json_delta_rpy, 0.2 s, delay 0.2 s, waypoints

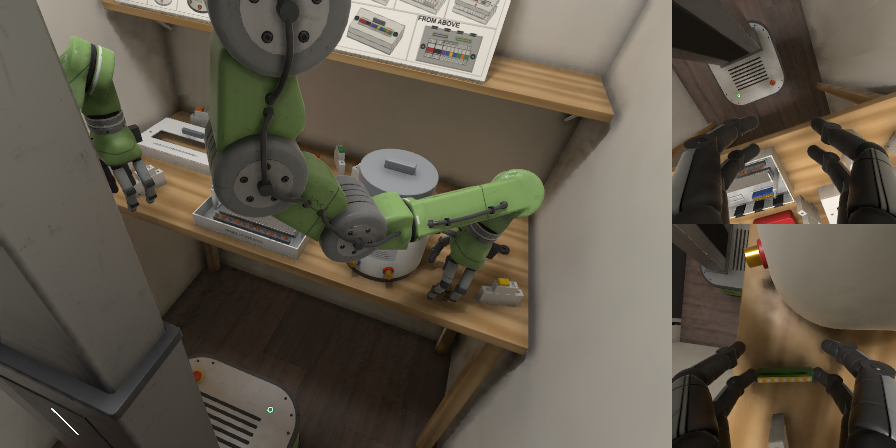R 333 -450 816, -4 23 -97, 99 17 0, 84, tips 19 -50 147, 18 50 147, -18 41 147, -18 -40 147. L 194 190 918, 0 0 -100, 38 93 0, 57, tips 18 37 146, 18 -36 147, -18 -37 147, -18 37 146. Base. Camera -254 -377 1442, 70 20 -68, 35 -93 8

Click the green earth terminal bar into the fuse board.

{"right": {"position": {"x": 74.6, "y": 7.0, "z": 116.7}, "rotation": {"roll": -1.6, "pitch": -7.6, "yaw": 14.2}, "thumb": {"thumb_x": 0.0, "thumb_y": 0.3, "thumb_z": 0.0}, "index": {"index_x": 0.0, "index_y": 0.3, "index_z": 0.0}, "middle": {"middle_x": 0.0, "middle_y": -18.4, "middle_z": -2.2}, "ring": {"ring_x": 0.0, "ring_y": 18.7, "ring_z": -3.0}}, "left": {"position": {"x": 0.2, "y": 0.2, "z": -0.1}, "rotation": {"roll": 0.2, "pitch": 0.1, "yaw": 0.0}, "grip": 0.46, "thumb": {"thumb_x": 0.0, "thumb_y": 0.2, "thumb_z": 0.0}, "index": {"index_x": 0.0, "index_y": -0.1, "index_z": 0.0}, "middle": {"middle_x": 0.0, "middle_y": 0.9, "middle_z": -0.1}, "ring": {"ring_x": 0.0, "ring_y": 0.3, "ring_z": 0.0}}, "base": {"forward": 0.0, "left": -0.2, "turn_left": 0.0}}
